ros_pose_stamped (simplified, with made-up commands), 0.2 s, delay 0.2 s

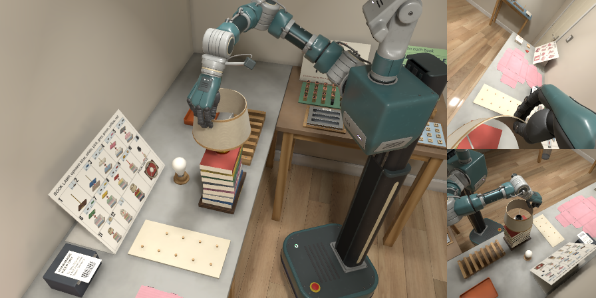R 548 -53 404, -2 -3 -100, 64 77 -4, 2, tips 15 36 124, 22 53 125, 8 54 125, -10 43 56, -22 41 51. Base. Camera 690 729 1054, -16 -70 -69, -97 24 -1
pose: {position: {x: 0.5478, y: -0.0531, z: 0.4038}, orientation: {x: -0.341, y: -0.940, z: 0.020, w: 0.005}}
gripper: {position: 0.0023}
thumb: {thumb_x: 0.0145, thumb_y: 0.0360, thumb_z: 0.1243}
index: {index_x: 0.0215, index_y: 0.0530, index_z: 0.1250}
middle: {middle_x: 0.0076, middle_y: 0.0536, middle_z: 0.1250}
ring: {ring_x: -0.0100, ring_y: 0.0430, ring_z: 0.0555}
little: {little_x: -0.0218, little_y: 0.0413, little_z: 0.0507}
base: {forward: 0.0000, left: 0.0000, turn_left: 0.000}

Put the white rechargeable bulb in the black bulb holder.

pose: {position: {x: 0.5478, y: -0.0529, z: 0.4042}, orientation: {x: -0.341, y: -0.940, z: 0.020, w: 0.005}}
gripper: {position: 0.0234}
thumb: {thumb_x: 0.0145, thumb_y: 0.0266, thumb_z: 0.1242}
index: {index_x: 0.0225, index_y: 0.0648, index_z: 0.1250}
middle: {middle_x: 0.0065, middle_y: 0.0653, middle_z: 0.1249}
ring: {ring_x: -0.0099, ring_y: 0.0403, ring_z: 0.0625}
little: {little_x: -0.0209, little_y: 0.0393, little_z: 0.0573}
base: {forward: 0.0000, left: -0.0001, turn_left: 0.000}
